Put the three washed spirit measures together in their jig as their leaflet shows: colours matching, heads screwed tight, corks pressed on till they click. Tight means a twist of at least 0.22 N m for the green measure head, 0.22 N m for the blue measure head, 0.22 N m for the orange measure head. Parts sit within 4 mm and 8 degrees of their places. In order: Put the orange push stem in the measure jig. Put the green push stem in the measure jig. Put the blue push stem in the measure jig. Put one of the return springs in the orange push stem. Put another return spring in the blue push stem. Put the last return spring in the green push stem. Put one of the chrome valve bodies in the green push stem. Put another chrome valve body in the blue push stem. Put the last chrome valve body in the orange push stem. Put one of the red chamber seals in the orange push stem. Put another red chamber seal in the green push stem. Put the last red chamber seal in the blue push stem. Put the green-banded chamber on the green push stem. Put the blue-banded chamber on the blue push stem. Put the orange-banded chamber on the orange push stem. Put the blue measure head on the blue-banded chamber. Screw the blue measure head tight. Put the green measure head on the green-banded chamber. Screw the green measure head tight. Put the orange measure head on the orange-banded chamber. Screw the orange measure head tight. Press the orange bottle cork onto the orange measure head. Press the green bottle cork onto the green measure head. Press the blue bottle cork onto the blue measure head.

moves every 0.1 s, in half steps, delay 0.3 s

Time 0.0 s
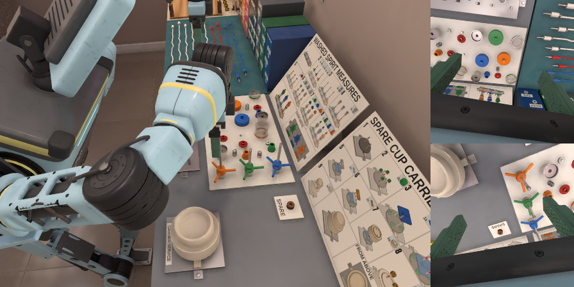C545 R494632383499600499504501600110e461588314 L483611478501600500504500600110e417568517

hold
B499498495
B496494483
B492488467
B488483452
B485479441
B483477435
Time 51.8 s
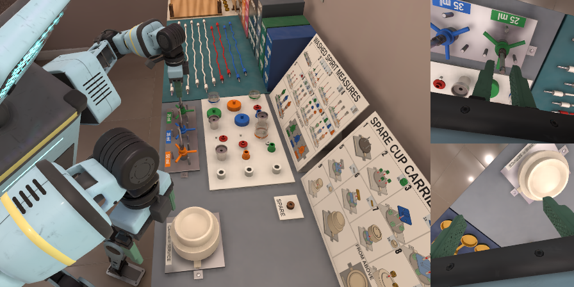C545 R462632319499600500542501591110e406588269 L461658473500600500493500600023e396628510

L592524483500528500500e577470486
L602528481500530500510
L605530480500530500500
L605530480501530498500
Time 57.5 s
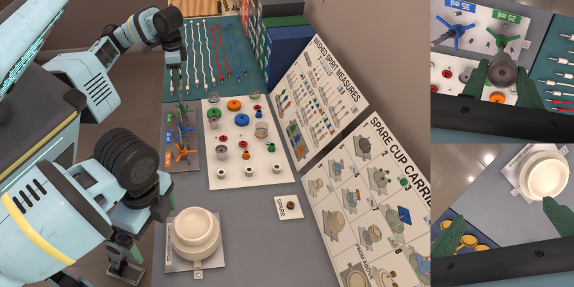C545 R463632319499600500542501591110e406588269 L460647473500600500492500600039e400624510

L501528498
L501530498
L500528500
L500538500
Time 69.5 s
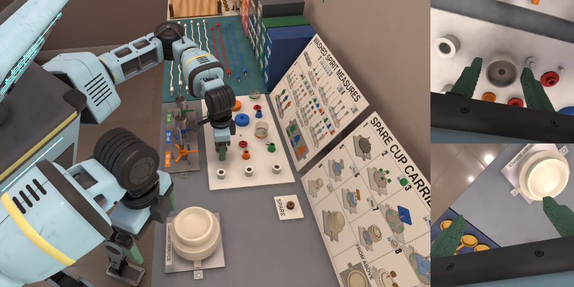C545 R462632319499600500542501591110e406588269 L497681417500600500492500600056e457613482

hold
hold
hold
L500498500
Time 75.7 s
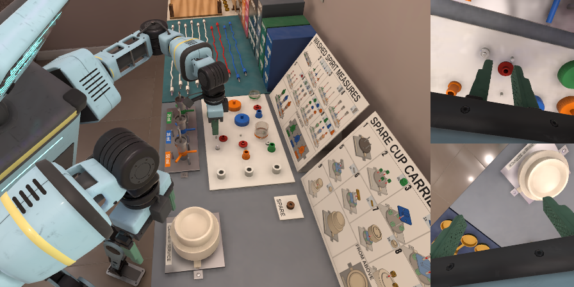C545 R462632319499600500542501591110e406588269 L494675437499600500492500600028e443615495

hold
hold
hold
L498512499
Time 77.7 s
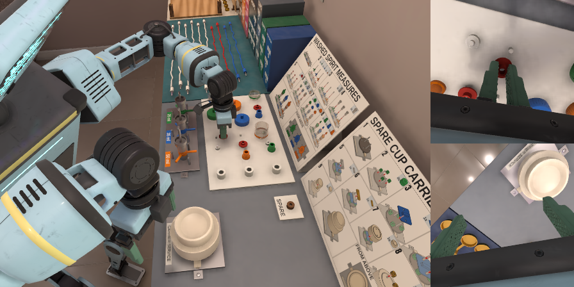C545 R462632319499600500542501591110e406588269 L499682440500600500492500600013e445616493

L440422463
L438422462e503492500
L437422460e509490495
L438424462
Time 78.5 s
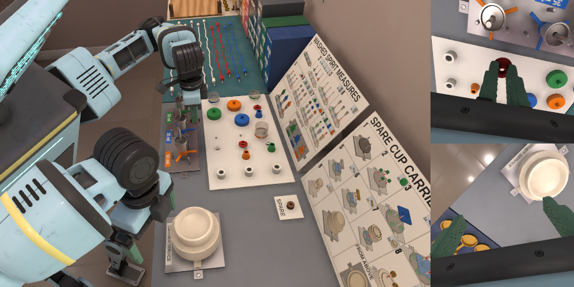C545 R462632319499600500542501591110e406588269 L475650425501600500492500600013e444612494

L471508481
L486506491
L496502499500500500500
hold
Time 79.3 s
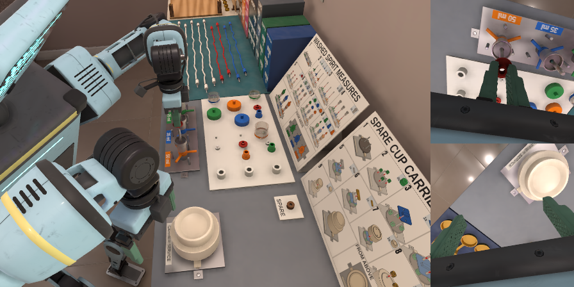C545 R462632319499600500542501591110e406588269 L464648418500600500492500600013e446608492

L500516500
L500524500
L500534500
L500548500
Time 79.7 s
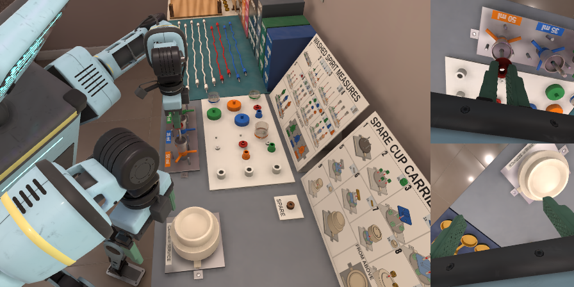C545 R462632319499600500542501591110e406588269 L464650418500600500492500600013e446608492

L498556499
L500546500
L500530500
L500518500
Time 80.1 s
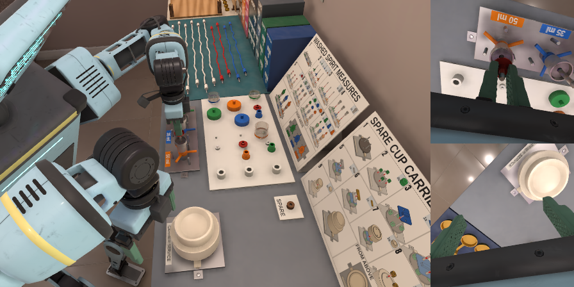C545 R462632319499600500542501591110e406588269 L464659418500600500492500600013e446610493

L500510500
L500504500
hold
hold
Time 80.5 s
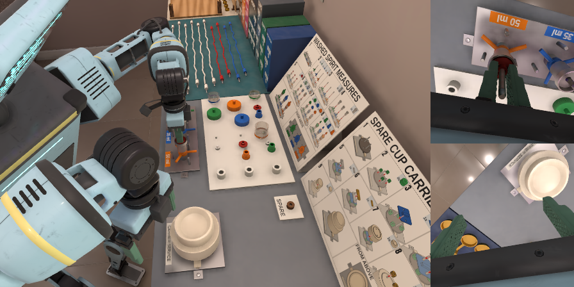C545 R462632319499600500542501591110e406588269 L464665418500600500492500600014e445612493

L500500500500500500510
hold
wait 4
L500496500
L500480500
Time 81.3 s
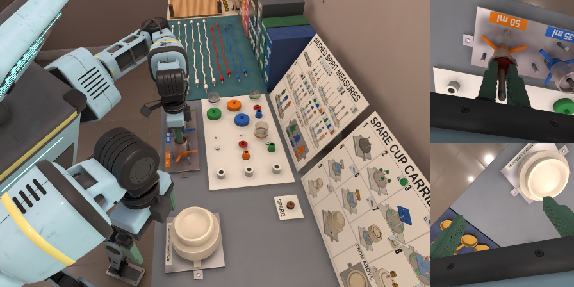C545 R462632319499600500542501591110e406588269 L464665418500600500492500600019e445612493

L500460500
L502438501
L505422504
L517432514
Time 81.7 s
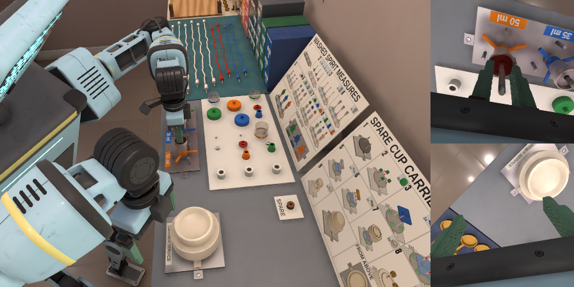C545 R462632319499600500542501591110e406588269 L464662418500600500492500600024e445612493

L529456527
L544490541
L556514552500500500503
L567530561
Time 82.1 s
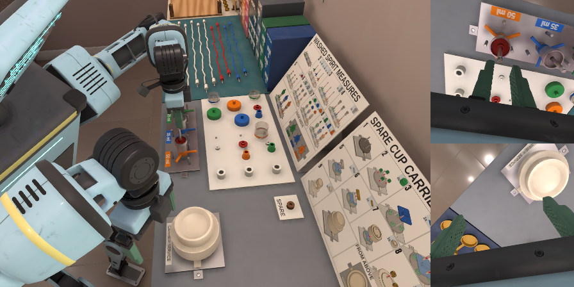C545 R462632319499600500542501591110e406588269 L468647421500600500492500600024e444609493

L573538566
L574540567
L574538567
L574538567
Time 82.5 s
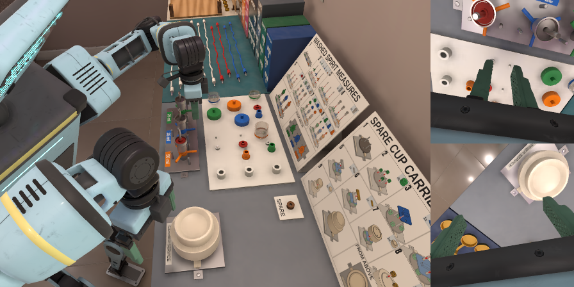C545 R462632319499600500542501591110e406588269 L480651432500600499492501600027e441612496

L574540567
L574540567
L574538567
L576540568e523498485
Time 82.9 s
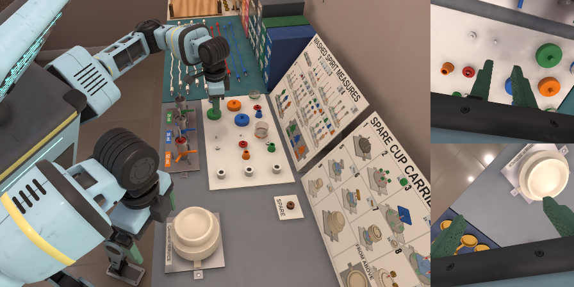C545 R462632319499600500542501591110e406588269 L498661449499600500492500600027e439616498

Re501504498 L577540567e529498480
L576538566e535496474
L576538566e544492469
L576540568e549496460
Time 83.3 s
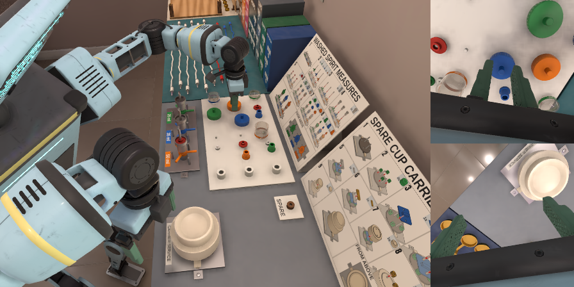C545 R462633319499600500542501591110e406588269 L512668462499600500492500600027e442615496

L573538563e553500448
L557532547e546504455
L537526531e534510466
L518514515
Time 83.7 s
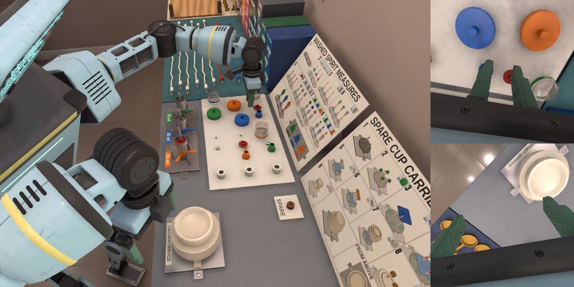C545 R462632319499600500542501591110e406588268 L530677478499600500492500600027e454614486

L507504504
hold
hold
L503514500
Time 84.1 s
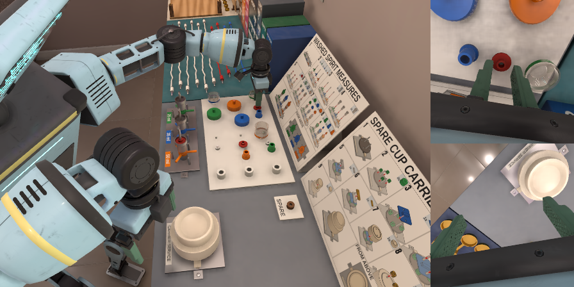C545 R463632319499600500542501591110e406588268 L535681483500600500492500600027e458615481

L503526500
L500526500e508498494
L500514500e503498497
L501506498
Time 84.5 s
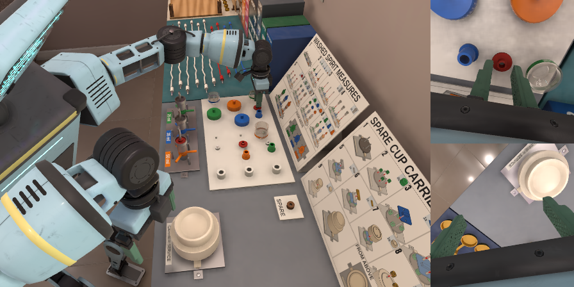C545 R462632319499600500542501591110e406588268 L535684483500600500492500600027e459616480

L498506499
hold
hold
hold
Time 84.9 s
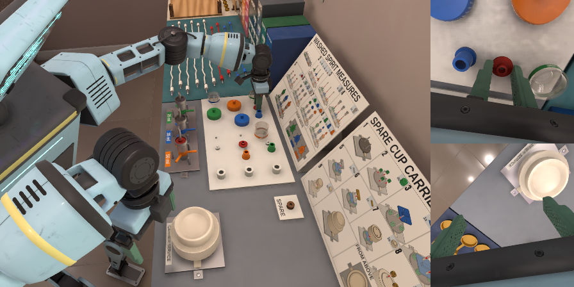C545 R462632319499600500542501591110e406588268 L535686482500600500492500600027e459616480

L500500500500500500482
hold
hold
hold
L500490500
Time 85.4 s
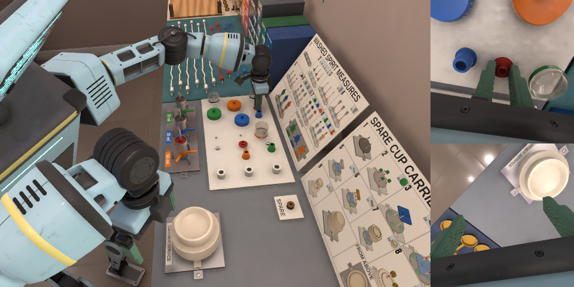C545 R462632319499600500542501591110e406588268 L535686482500600500492500600014e459616480

L500472500500500500497
L488458498500500500505
L470454496
L444456495
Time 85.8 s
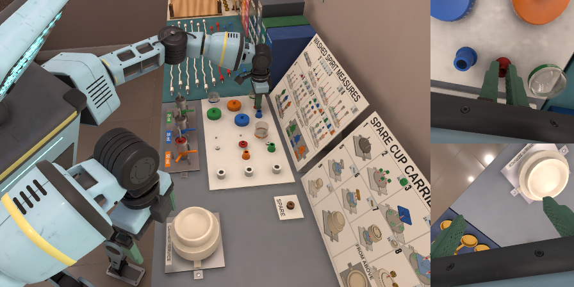C545 R463632319499600500542501591110e406588268 L535684482500600500492500600012e459616480

L421460492
L405462489
L399462486
L398462485
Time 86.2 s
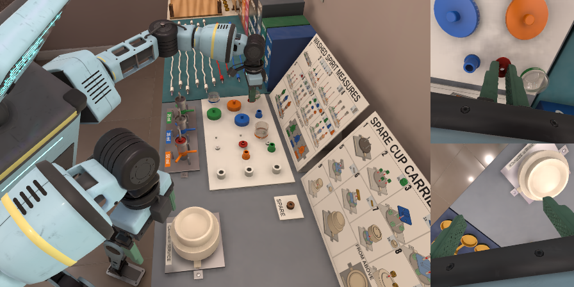C545 R463632319499600500542501591110e406588268 L526675481501600500492500600012e451613488

L398464488
L398462488
L398462488e435538522
L397462487e436532517
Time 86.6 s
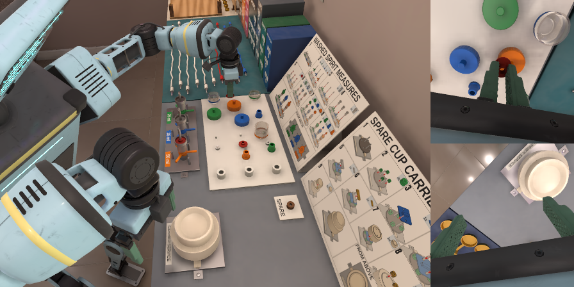C545 R462632319499600500542501591110e406588268 L505666478501600500492500600012e433620501

L397462487e435520516
L401466488e436500514
L408472491e433486515
L421482492e436482512
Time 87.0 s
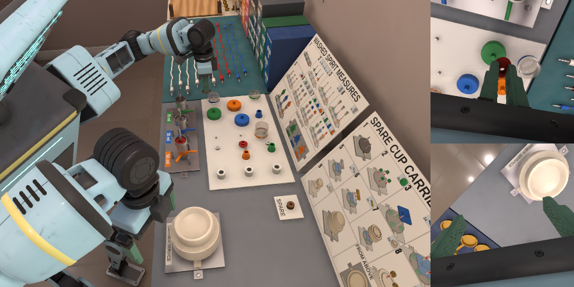C545 R462632319499600500542501591110e406588268 L482658476502600500492500600012e418629506

L440498491e444484508
L461508494e461486504
L481506497
hold
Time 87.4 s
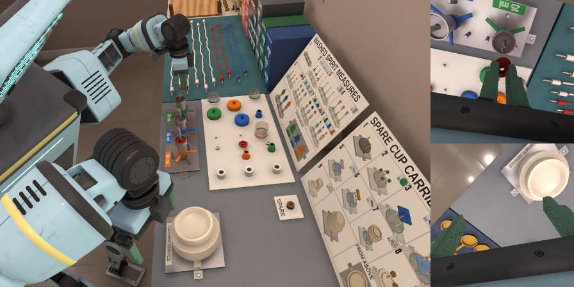C545 R462632319499600500542501591110e406588268 L464653474501600500492500600012e403628509

hold
hold
L500504500
L500510500
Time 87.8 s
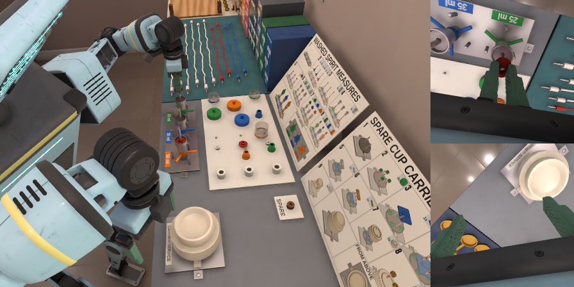C545 R462632319499600500542501591110e406588268 L460654473500600500492500600012e397626510

L500514500
L500516500
L499526502
L500534500
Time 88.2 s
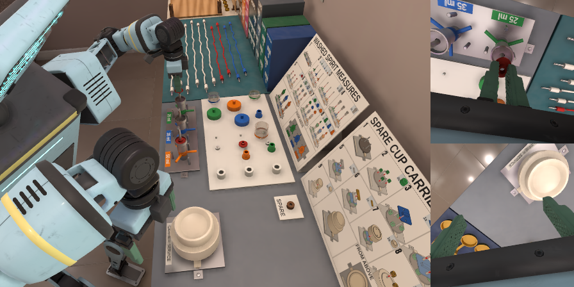C545 R462632319499600500542501591110e406588268 L460656473500600500492500600012e397627510

L500534500
L500528500
L500520500
L500512500
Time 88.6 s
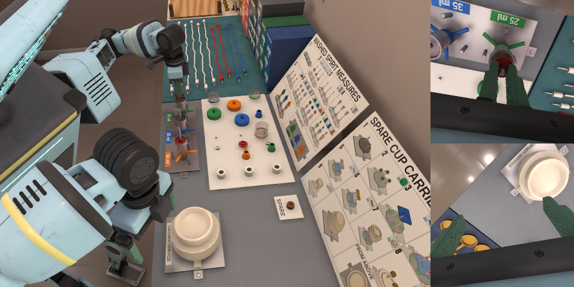C545 R462632319499600500542501591110e406588268 L460662473500600500492500600013e395627510

hold
hold
L500500500
hold
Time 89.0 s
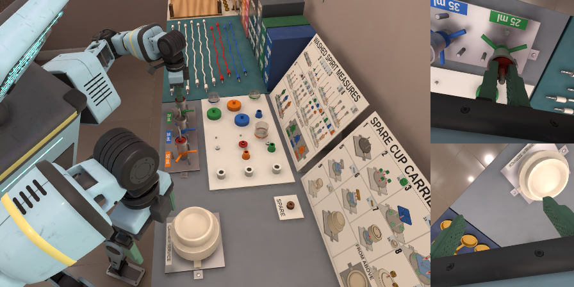C545 R462632319499600500542501591110e406588268 L460666473500600500492500600014e394628510

L500500500500500500510
hold
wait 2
L500496500
L500480500
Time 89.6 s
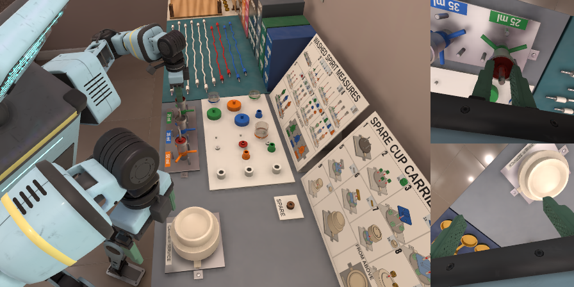C545 R462632319499600500542501591110e406588268 L460666473500600500492500600024e394628510

L501460498
L509448492500496500500
L520446485500490500500e545482499
L535466474502484501500e559476497
L549494463502480501503e568478494
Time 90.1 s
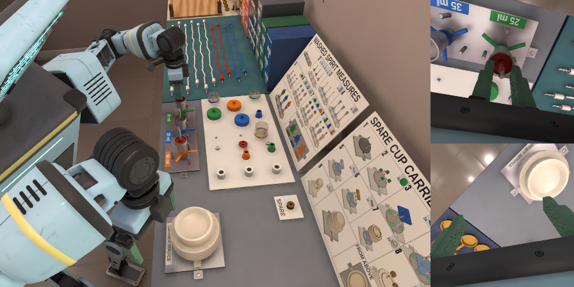C545 R462632319499600500542501591110e406588268 L460661473500600500492500600024e395628510

L564520452500472500500e574480489
L576534443498466499500
L580542439500464500500
L581544437500464500500
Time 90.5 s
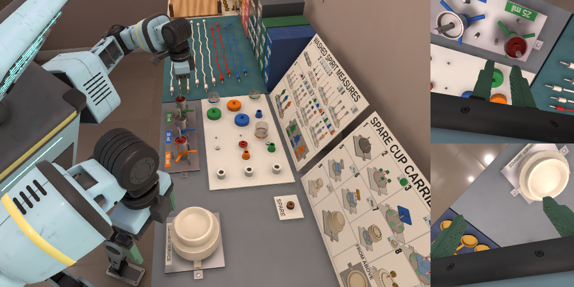C545 R462633319499600500542501591110e406588268 L467654468500600501481499598027e407624509

L581544437500464497500
L581544437500464497500
L582544438498464499500
L582542438500464500500
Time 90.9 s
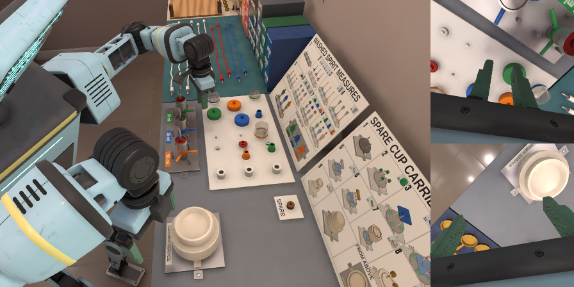C545 R463632319499600500542501591110e406588268 L486663453499600500453499588027e431618502

L581542437501464498500e580482439
Re500500500 L577542439500466497500e572478435
L561532455500472497500
L543522471500482497500
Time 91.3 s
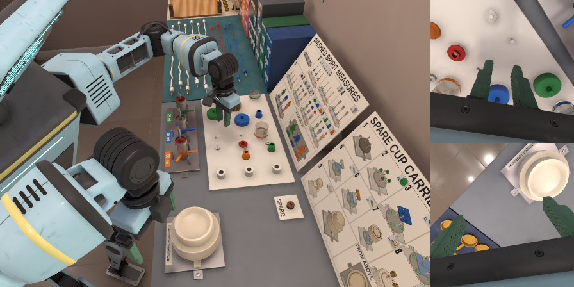C545 R462632319499600500542501591110e406588268 L504673439499600500430499572027e450615489

L523510485498492499500
hold
L500500500
hold
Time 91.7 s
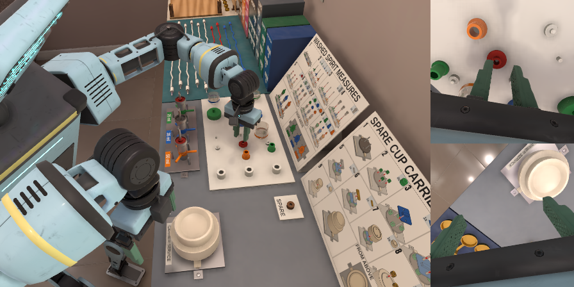C545 R463632319499600500542501591110e406588268 L516679430500600500419500558027e459613480

L500502500
L500514500
L500524500
L500522500
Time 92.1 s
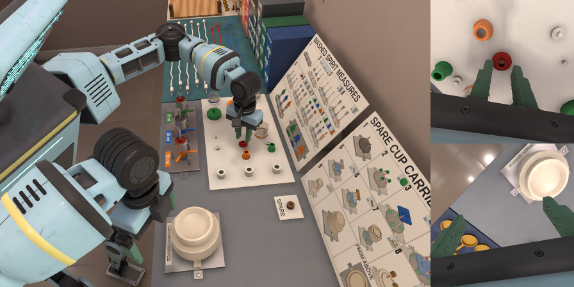C545 R462632319499600500542501591110e406588268 L516679430500600500419500558027e459613480

L500514500
L500508500e501494498
L500504500e503490497
L500502500e501492498
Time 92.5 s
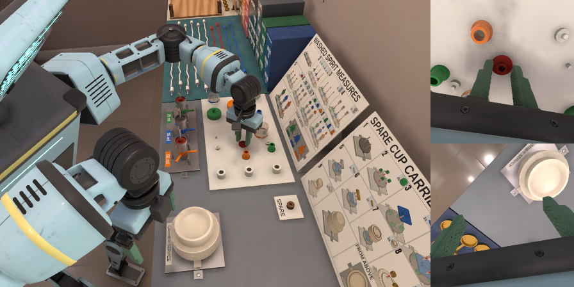C545 R462632319499600500542501591110e406588268 L516683430500600500419500558027e459614480

hold
hold
L500498500500498500482
hold
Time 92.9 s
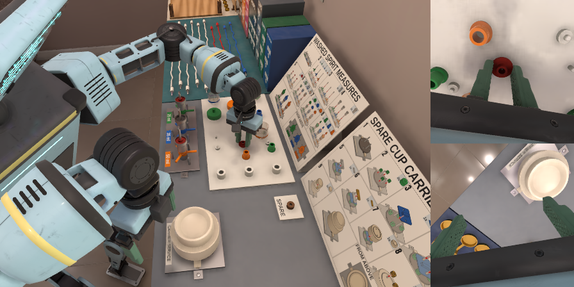C545 R462633319499600500542501591110e406588268 L516684430500600500419500558027e459613479

hold
hold
L500498500
L500484500500500500494
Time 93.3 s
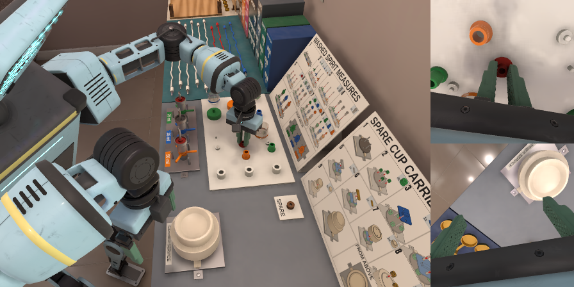C545 R462632319499600500542501591110e406588268 L516684430500600500418500558014e459612479

L500468500500502500500
L490456502500506500500
L476450506500510500500
L454452514500520500500
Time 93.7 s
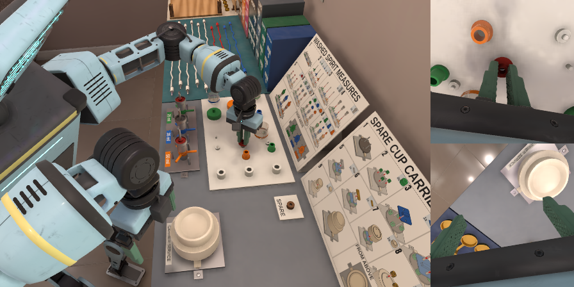C545 R463632319499600500542501591110e406588268 L517682430500600500418500558014e459612479

L435458519500530500500
L427462522500534500500
L425460521502534501500
L425460521500534503500
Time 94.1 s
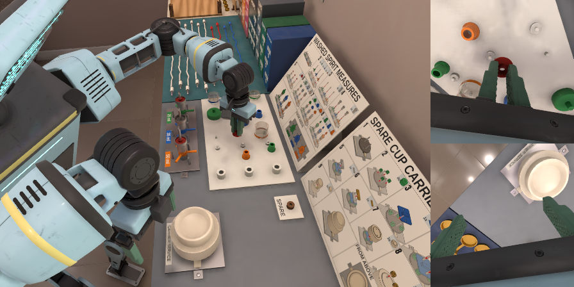C545 R462632319499600500542501591110e406588268 L507670433501600500428501569014e452610487

L425460521500534503500
L427460522500534503500
L427460522502536501500
L425460521500536500500
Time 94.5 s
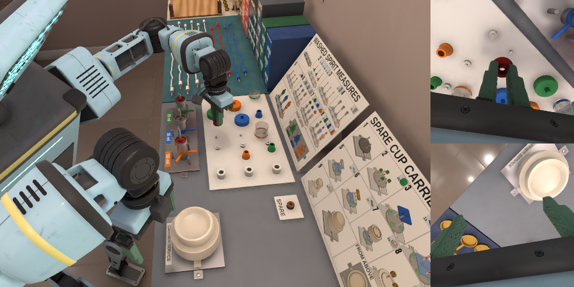C545 R462632319499600500542501591110e406588268 L493663437501600500445501584014e444613494

L425462521500534503500
L431470521500532503500
L438484518502528501500e462522518
L449498515502524501500
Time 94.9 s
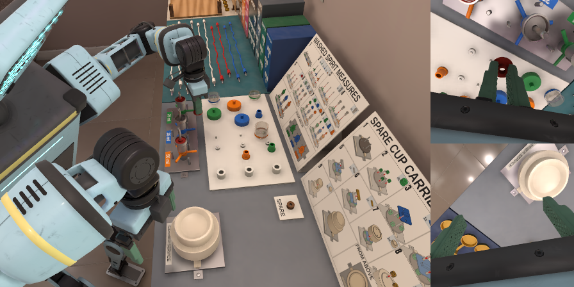C545 R462632319499600500542501591110e406588268 L474653442501600500472500596014e431620502

L460506511500518503500
L479504506499510502500
hold
hold
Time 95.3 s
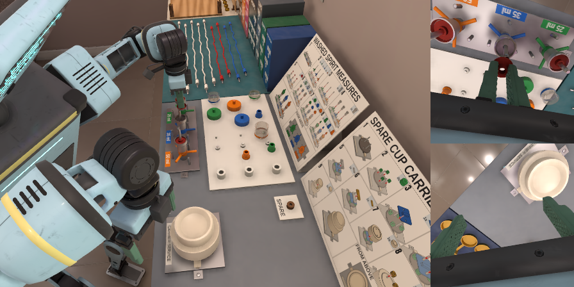C545 R462632319499600500542501591110e406588268 L464651445500600500489500599014e425624504

hold
L500506500
L500510500
L500514500
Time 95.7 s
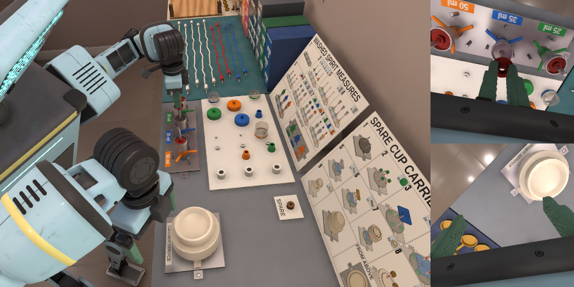C545 R462632319499600500542501591110e406588268 L462652446500600500492500600014e423626505

L500520500
L500532500
L500542500
L497542500
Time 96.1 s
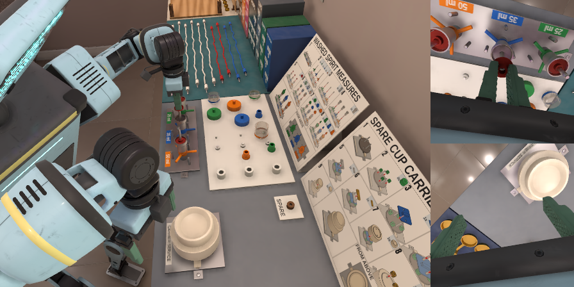C545 R462632319499600500542501591110e406588268 L462654446500600500492500600014e422626505

L500534500
L500524500
L500516500
hold
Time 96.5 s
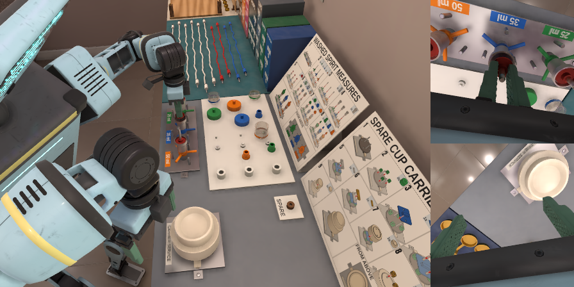C545 R462632319499600500542501591110e406588268 L462663446500600500492500600014e419629506

L500502500
hold
hold
L500500500500500500510
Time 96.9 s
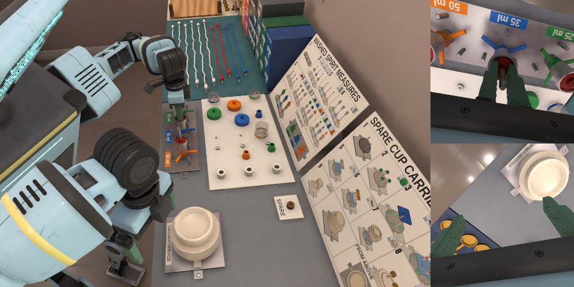C545 R462632319499600500542501591110e406588268 L462665446500600500492500600014e418629506

hold
hold
hold
L500496500
L500480500
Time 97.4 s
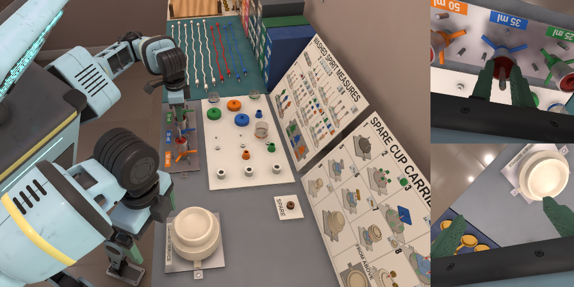C545 R462632319499600500542501591110e406588268 L462665446500600500492500600024e418629506

L502462501
L505444504
L511436506
L524450518
L541474529500500500511
